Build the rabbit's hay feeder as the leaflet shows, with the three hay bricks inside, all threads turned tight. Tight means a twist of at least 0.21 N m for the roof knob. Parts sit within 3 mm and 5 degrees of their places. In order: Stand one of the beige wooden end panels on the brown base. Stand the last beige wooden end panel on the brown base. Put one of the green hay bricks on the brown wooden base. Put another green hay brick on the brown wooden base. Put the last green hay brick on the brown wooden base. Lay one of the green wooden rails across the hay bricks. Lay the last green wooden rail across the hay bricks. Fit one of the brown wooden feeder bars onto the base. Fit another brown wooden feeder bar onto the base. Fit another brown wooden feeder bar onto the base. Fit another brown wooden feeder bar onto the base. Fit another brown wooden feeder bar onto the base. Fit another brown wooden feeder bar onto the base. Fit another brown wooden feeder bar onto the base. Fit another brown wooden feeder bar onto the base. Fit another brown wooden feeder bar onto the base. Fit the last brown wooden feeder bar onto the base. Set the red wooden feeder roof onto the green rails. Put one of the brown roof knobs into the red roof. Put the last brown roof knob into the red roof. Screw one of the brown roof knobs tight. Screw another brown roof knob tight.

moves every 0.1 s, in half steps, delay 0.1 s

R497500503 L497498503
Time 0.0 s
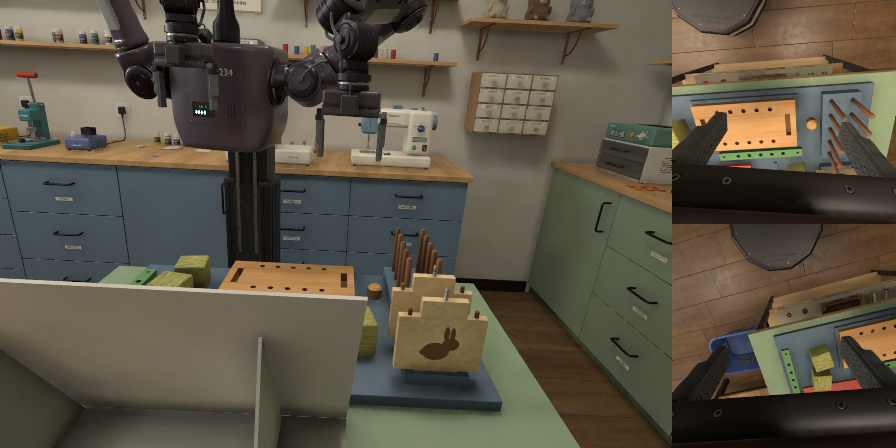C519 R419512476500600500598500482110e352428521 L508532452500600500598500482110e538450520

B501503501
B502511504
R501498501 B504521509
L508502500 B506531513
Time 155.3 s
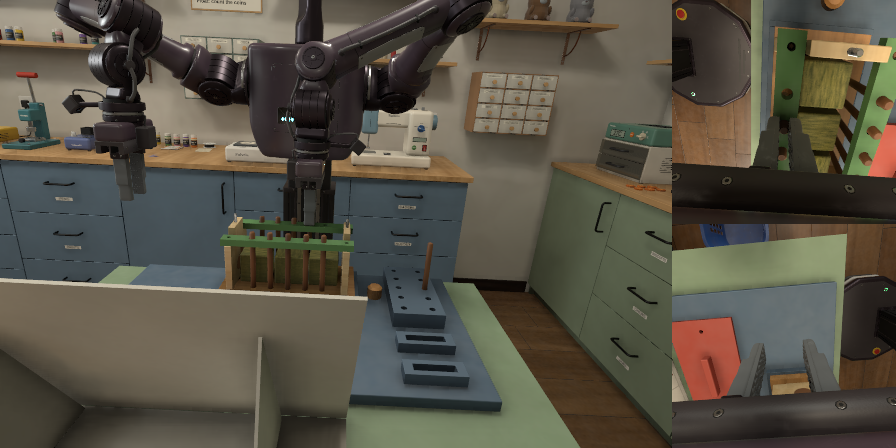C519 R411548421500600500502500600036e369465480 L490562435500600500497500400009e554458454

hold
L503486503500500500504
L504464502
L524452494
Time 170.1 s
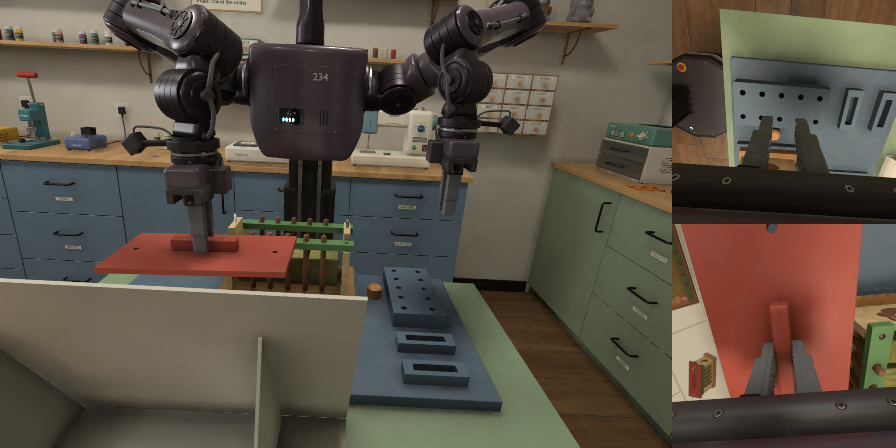C519 R454555388504600499502501600016e410472449 L551548417500600500498500400021e591459479

R555464580501500501500e508458517
R556470582500500503500e512462516
R557478580e518466514
R559486582501500501500e521478508
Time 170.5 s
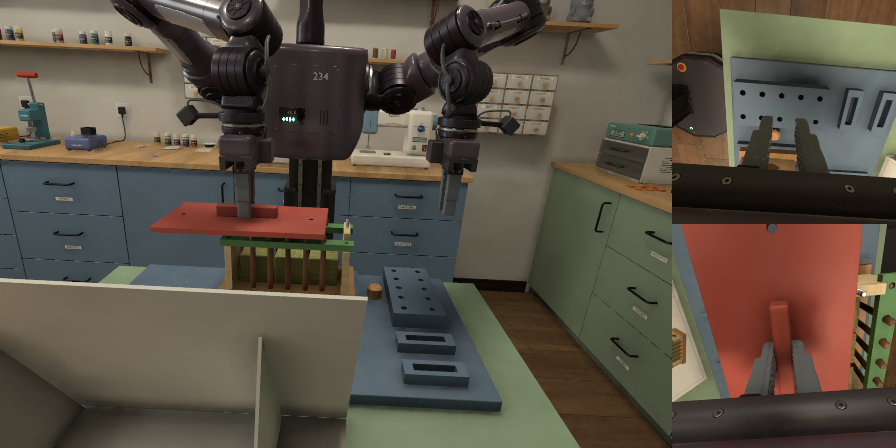C519 R467548405502600499502501600016e410461454 L551548417500600500498500400021e591459478

R556496579e523492501
R551502573501498501500
R536508554
R521514535
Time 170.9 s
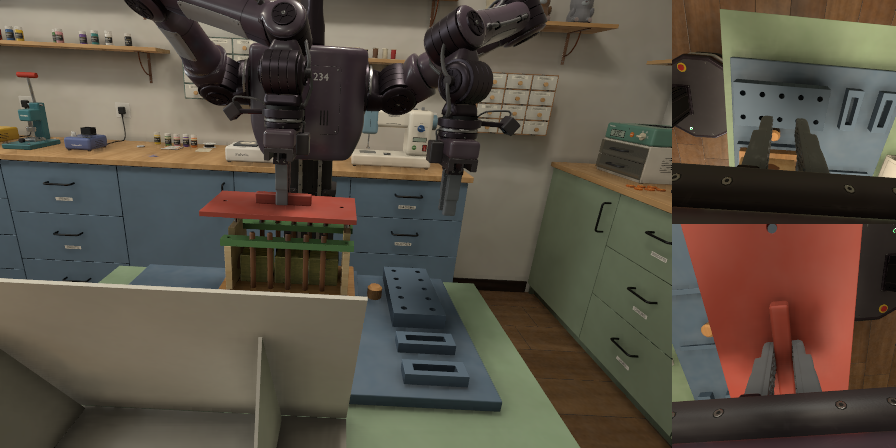C519 R479548422500600500502500600016e414458455 L551548417500600500498500400021e591459478

R509510516
hold
hold
hold
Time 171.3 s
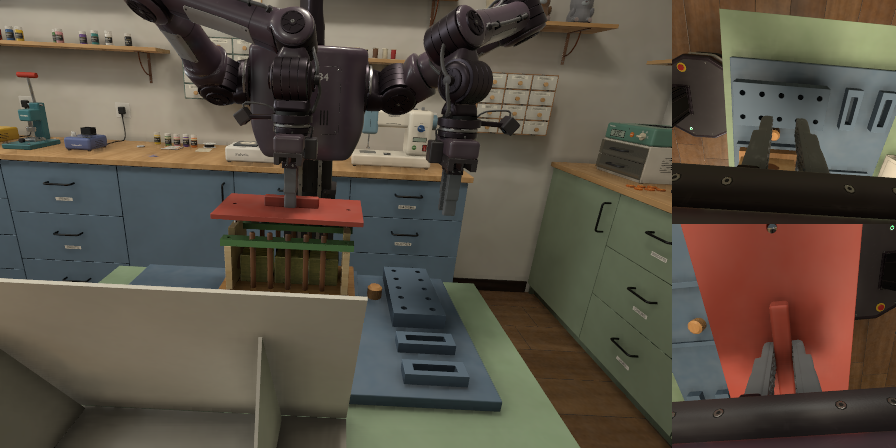C519 R481550424500600500502500600016e415459454 L551548417500600500498500400021e591459478

R497504503
R496514501499500499500
R496518501
R496516501
R497518503
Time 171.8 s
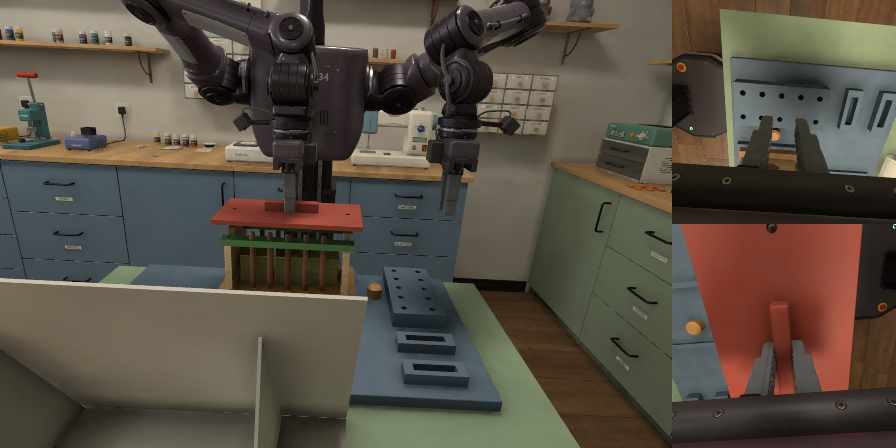C519 R481552424501600499502500600016e414461453 L551548417500600500498500400021e591459478

R497520503
R497512503
hold
hold
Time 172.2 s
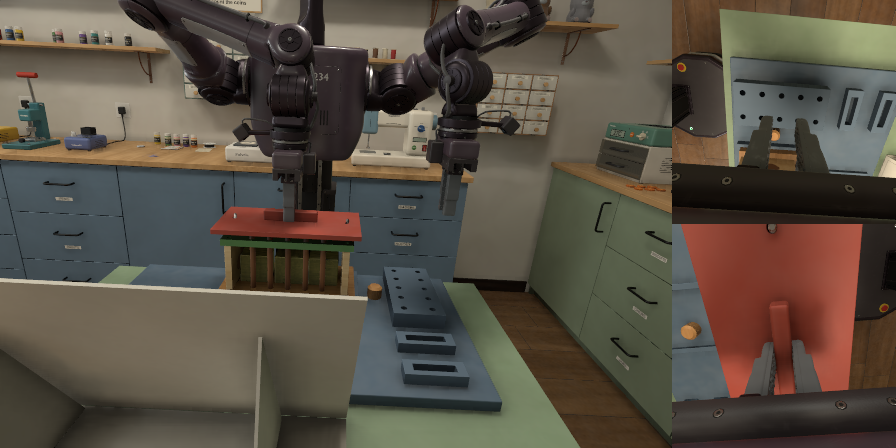C519 R481556424501600500502500600016e415463452 L551548417500600500498500400021e591459478

R497502503500500500512
hold
hold
hold
R500498503
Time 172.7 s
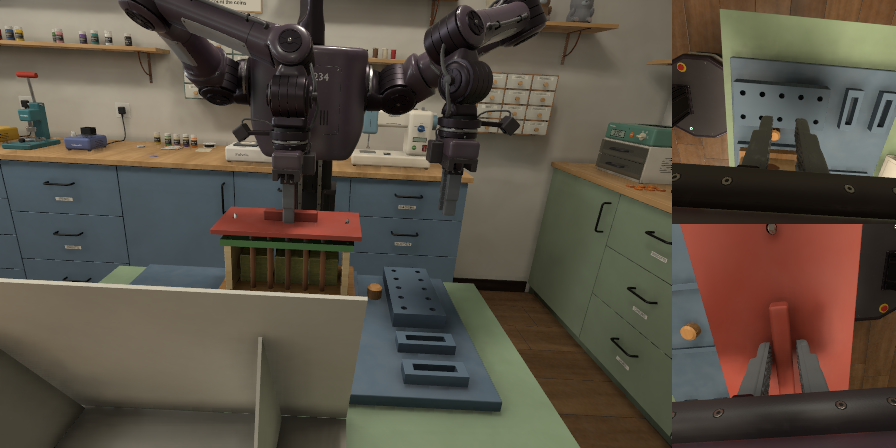C519 R481557424501600500502500600028e415463452 L551548417500600500498500400021e591459478

hold
R499486501
R497466503
R499454490499494499520
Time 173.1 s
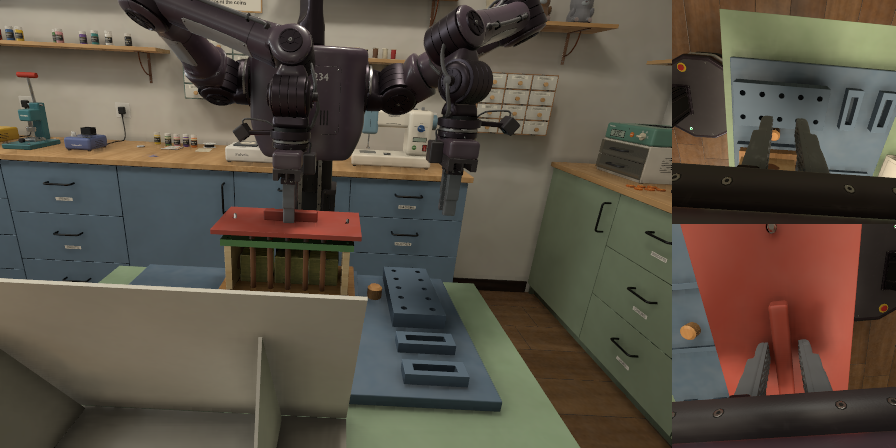C519 R481556424501600500502500600028e415463452 L551548417500600500498500400021e591459478

R500454467500484500500
R504468451500474500500e535480506
R505488441500468500500
R506504435500466500500
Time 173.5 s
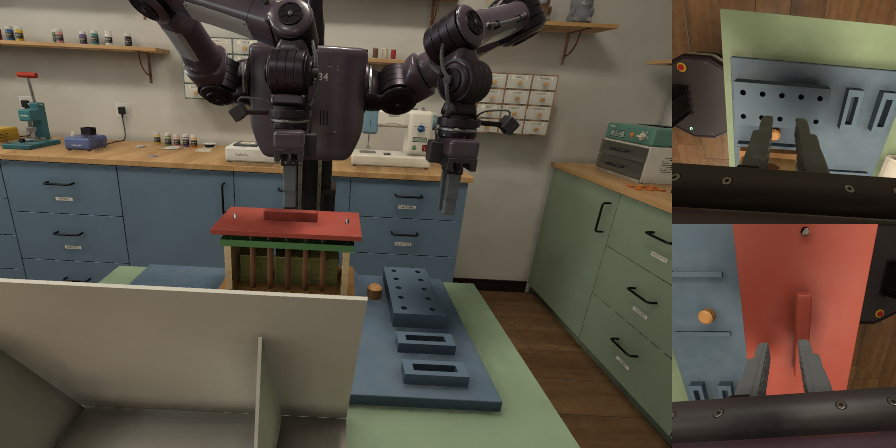C519 R481547417501600500490500600028e418458454 L551548418500600500498500400021e591459478

R504512434500464500500
R503520435499464501500
R503528438499466501500
R504538436497466500500
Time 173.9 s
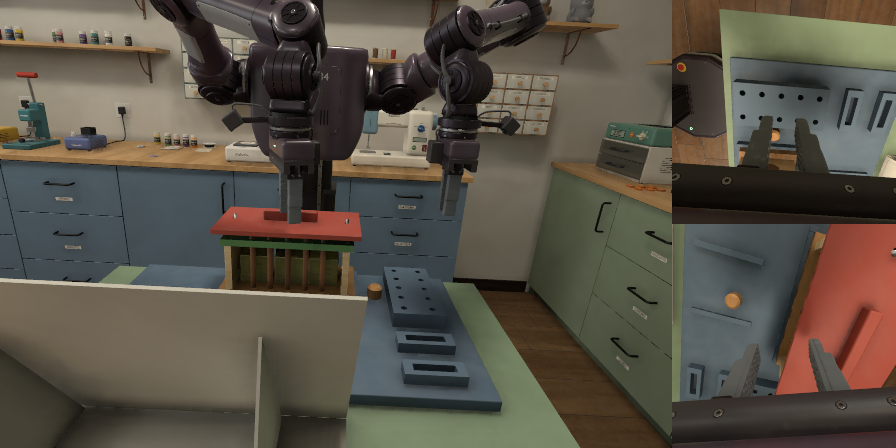C519 R483550402500600501464500593048e428460452 L551548417500600500498500400021e591459478

R504550436497466500500
R504562439499468501500e560574480
R505576446500472500500e556598478
R502586460499478499500e549596485
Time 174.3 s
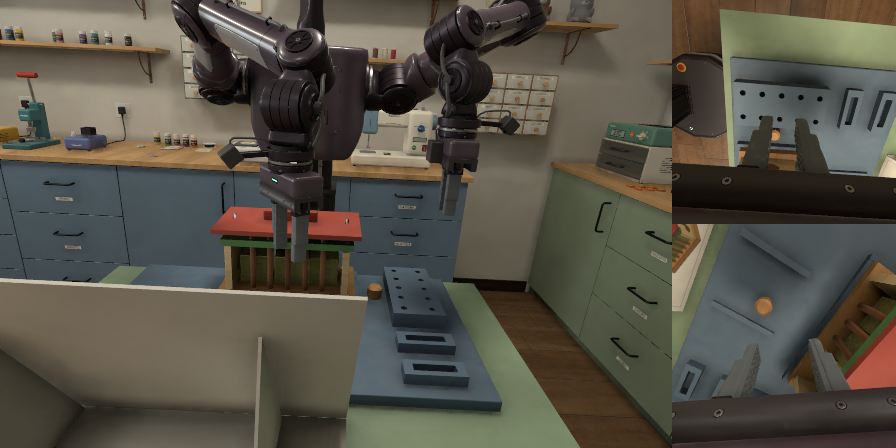C519 R484561388500600500441500581048e441471449 L551548417500600500498500400021e591459478

R500588476497484500500e540586493
R499574487497492500500e531568499
R499556499
R497534503
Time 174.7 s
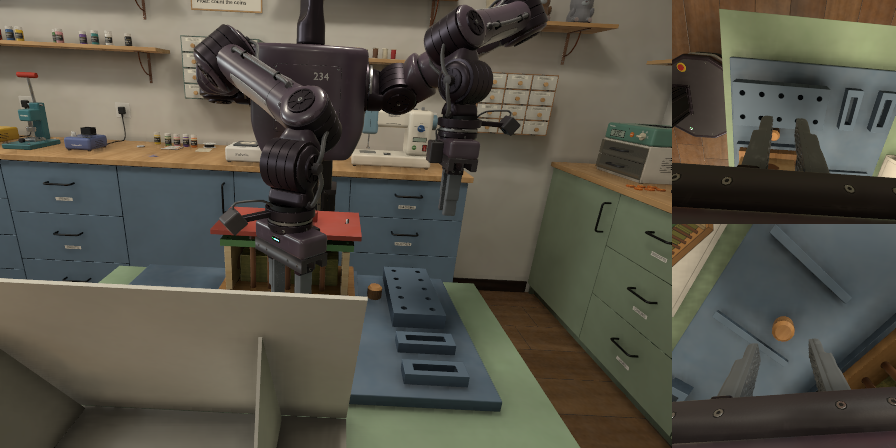C519 R485579380500600500431500573048e449488447 L551548417500600500498500400021e591459478

R496512504500500500500
hold
hold
R497500506
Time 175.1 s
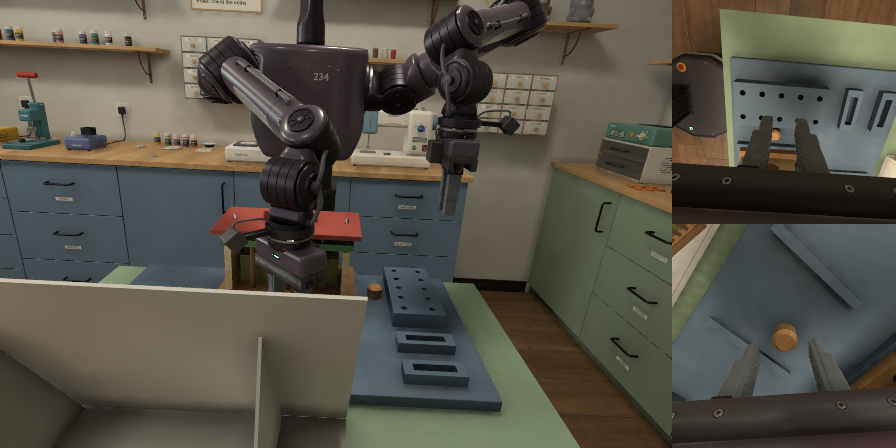C519 R485583380500600500431500572048e450492447 L551548417500600500498500400021e591459478

hold
hold
hold
R495498507
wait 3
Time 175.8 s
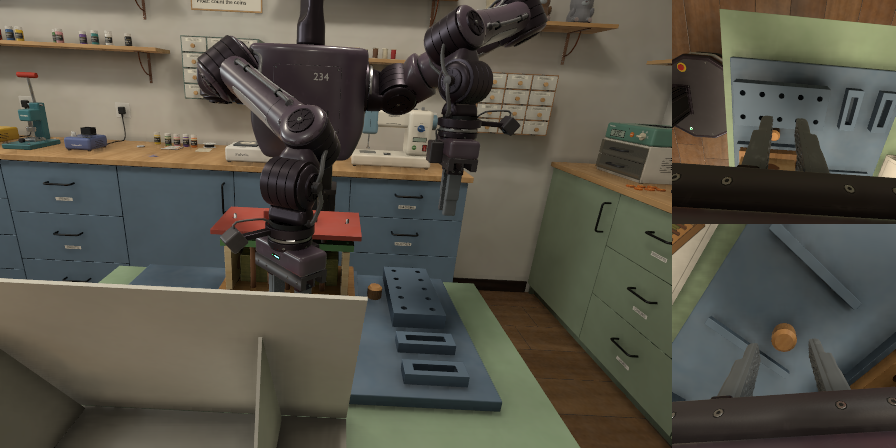C519 R485584380500600500431500572048e449491447 L551548417500600500498500400021e591459478

R496518504
R496536504
R497540506
R498532504
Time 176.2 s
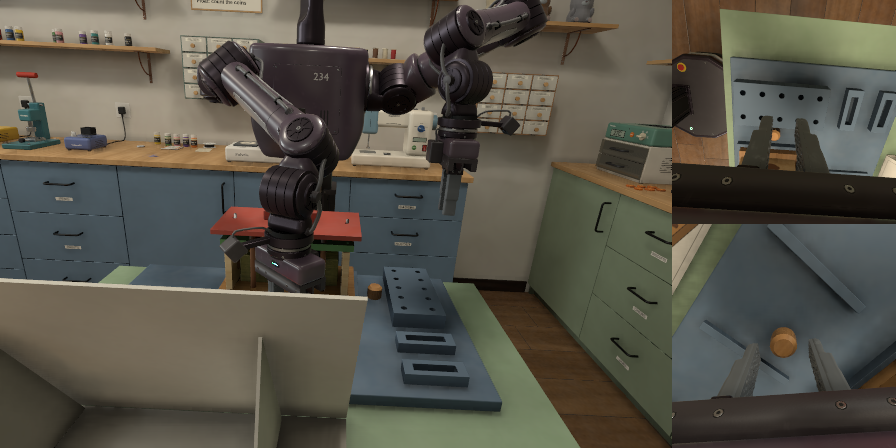C519 R485588380500600500431500572048e450495447 L551548417500600500498500400021e591459478

R498518504499498499500
hold
hold
hold
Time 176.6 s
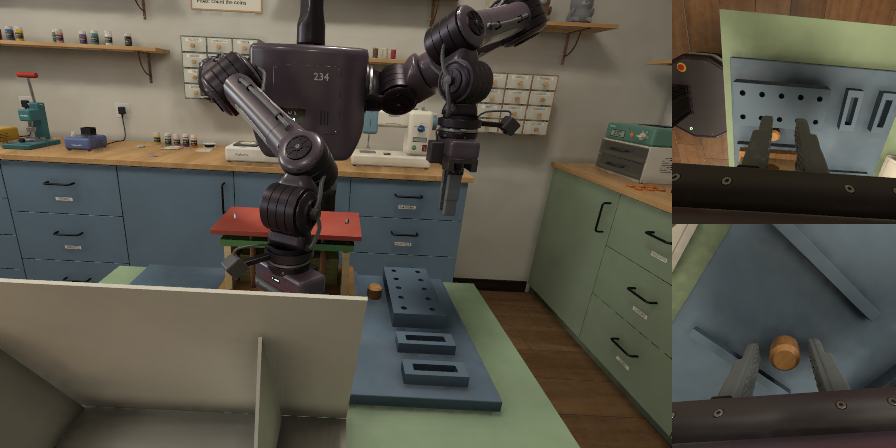C519 R485593380500600500430500572048e451498447 L551548417500600500498500400021e591459478

R496498504500500500460
R496498504500500500460
R497498506500500500460
hold
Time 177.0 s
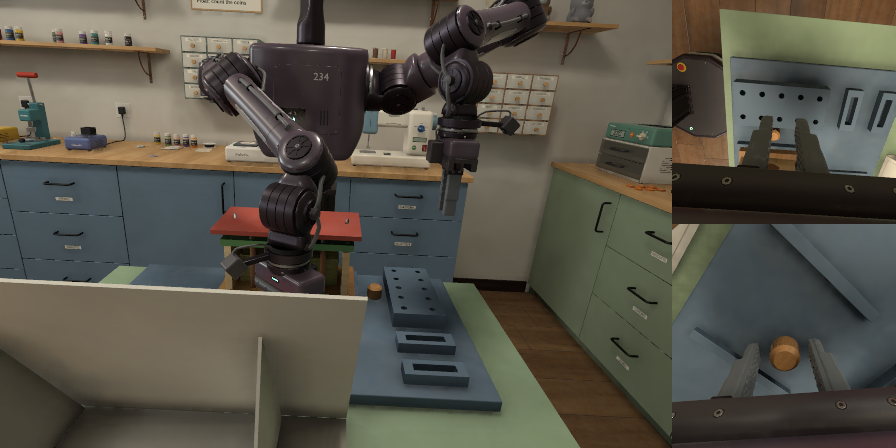C519 R485593380500600500430500572046e451498447 L551548417500600500498500400021e591459478

R497498506500502500461
hold
R495494507
R495474507
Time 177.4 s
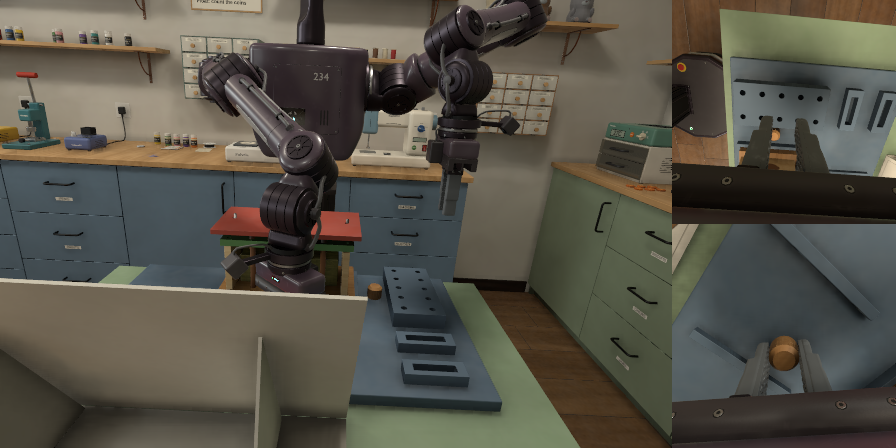C519 R485592380500600500431500572027e451498447 L551548417500600500498500400021e591459478

R494450508499498499500
R488426514500494500500e478454493
R482408522500488500500
R476404536500480500500
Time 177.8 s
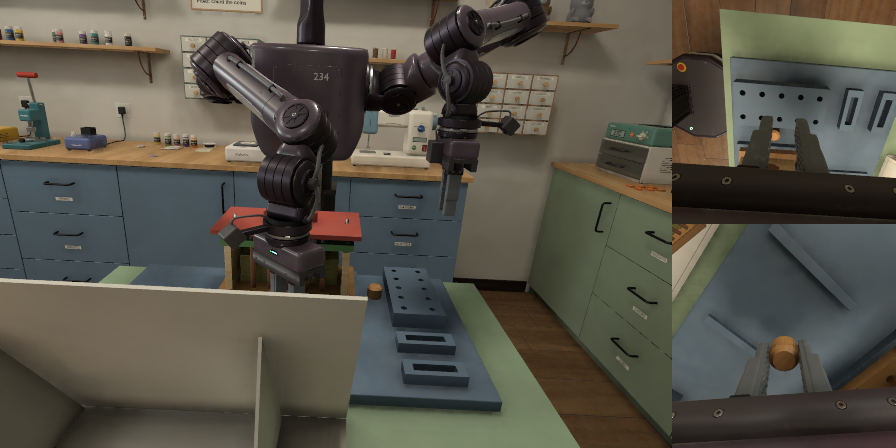C519 R484580381500600499428501570027e447490446 L551548417500600500498500400021e591459478

R470408547501474501500
R464420552501468501500
R462434556503464500500
R461448558503464500500
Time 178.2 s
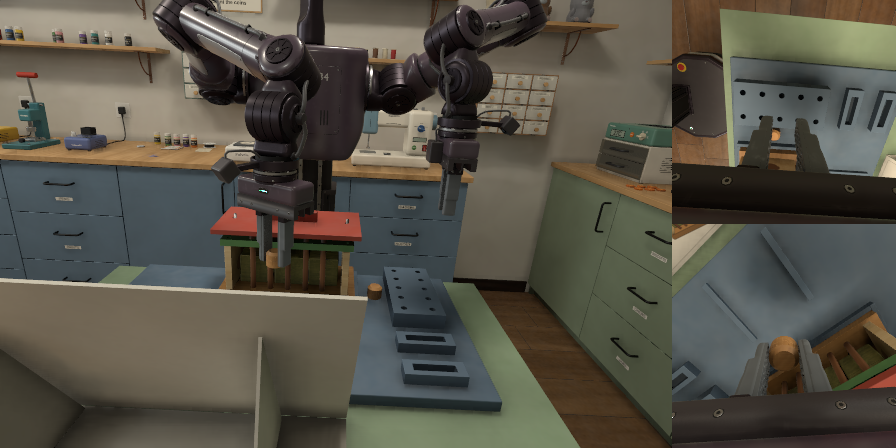C519 R478561391500600499415501553027e432472447 L551548417500600500498500400021e591459478

R461456558501464501500
R462464556500464500500
R462472556501464499500
R462478556503464500500
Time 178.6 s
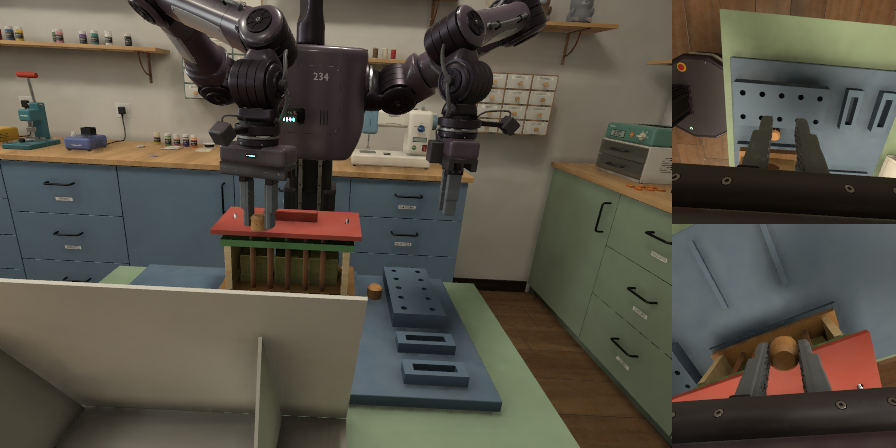C519 R470552403500600499404501527027e417461453 L551548417500600500498500400021e591459478

R462482556501464501500e461472528
R462488556501464501500e459474529
R462492556500464500500
R462498554500466500500
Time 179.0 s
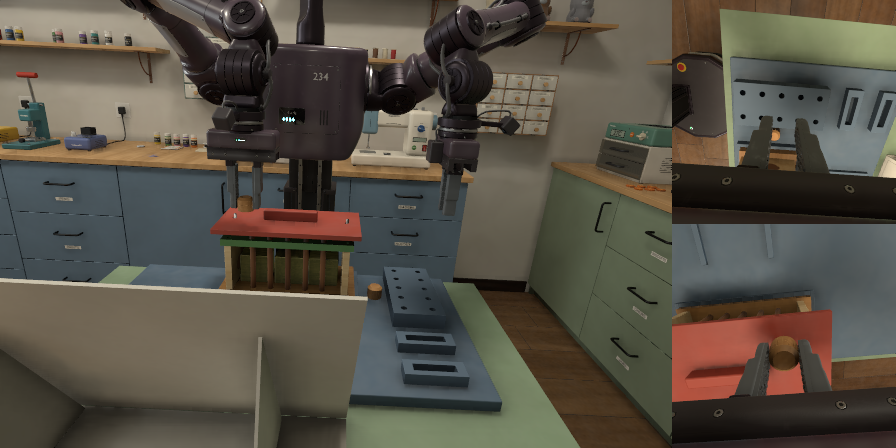C519 R462548415500600499400500499027e406454459 L551548417500600500498500400021e591459478

R465506548501468501500
R474514537503476500500
R485518525501486499500
R492512512500494500500
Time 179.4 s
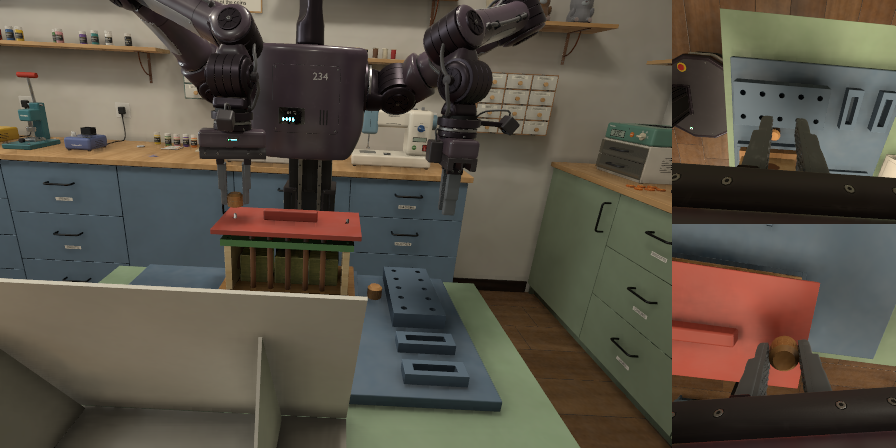C519 R455550424500600500402500478027e397453464 L551548418500600500498500400021e591459478

R497504506
hold
hold
hold
hold
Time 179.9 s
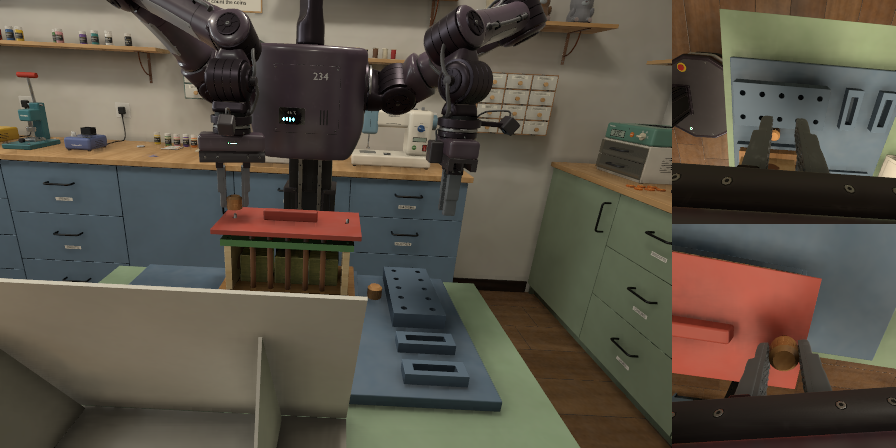C519 R455551425500600500403500476027e396453464 L551548417500600500498500400021e591459478

R500498500
hold
R500498500
R499500501
hold
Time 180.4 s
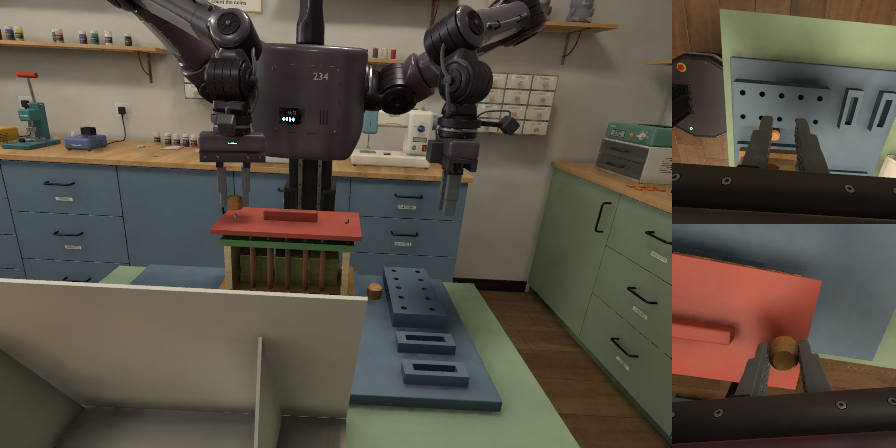C519 R455551425500600500403500477027e397453464 L551548417500600500498500400021e591459478

hold
R499504501
R499510501
R499512501
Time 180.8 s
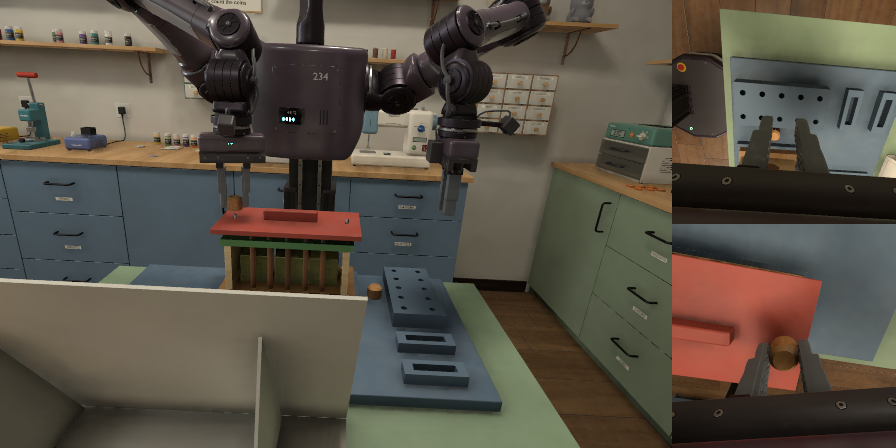C519 R455552425500600500403500477027e397453464 L551548417500600500498500400021e591459478

R499510501
R497508503
R497508503
hold
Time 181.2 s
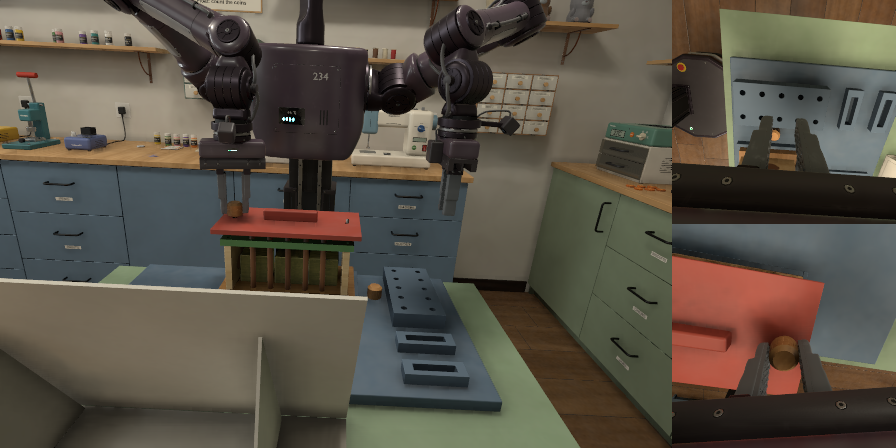C519 R455554425500600500403500477027e397455463 L551548417500600500498500400021e591459478

hold
hold
L481518503501500504526
L463538507501500510500
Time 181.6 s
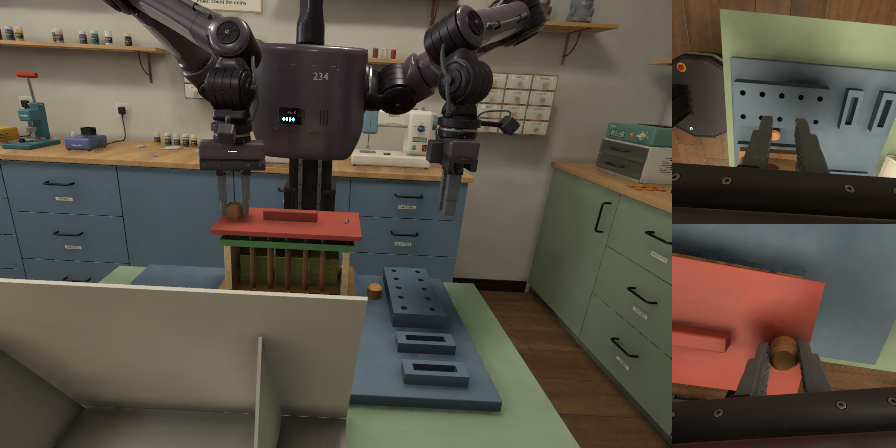C519 R455555425500600500403500477027e397455463 L551548417500600500498500400021e591459478

L447556508501500513500e510548472
L435570508501500516500e511566465
L430578510501500518500e509570465
L430578510499500520500e501560469
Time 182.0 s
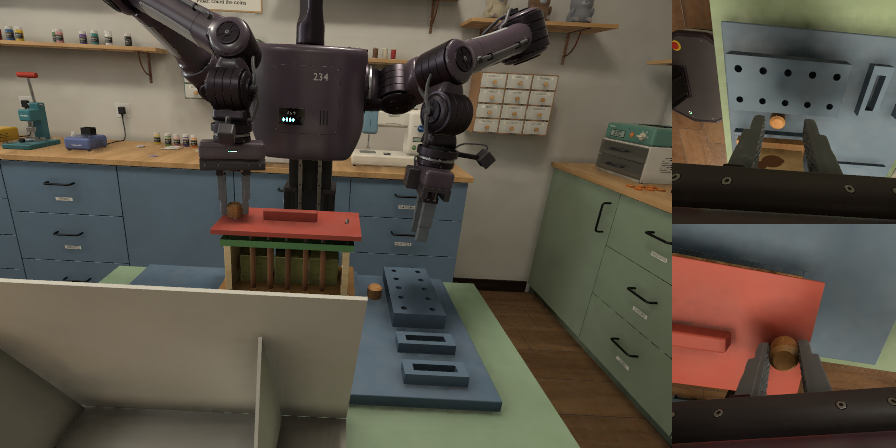C519 R455555425500600500403500477027e397455463 L539562419489599501498501400044e593469473

L433578510499500517500
L439572510498500515500
L453556508498500513500
L471538504500500508500
